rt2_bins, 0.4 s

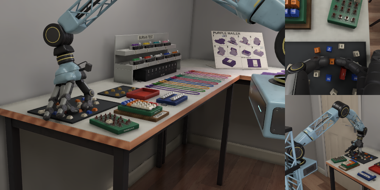R 738 -109 5, -35 12 -93, 32 95 0, 17, tips 0 -21 157, 30 123 159, 0 19 160, -30 126 156. Camera 286 900 340, 21 -95 -24, -97 -23 4

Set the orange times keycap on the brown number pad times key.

0 128 128 128 128 128 128 243 128 131 127 128 127 129 128 124 128 128 128 128
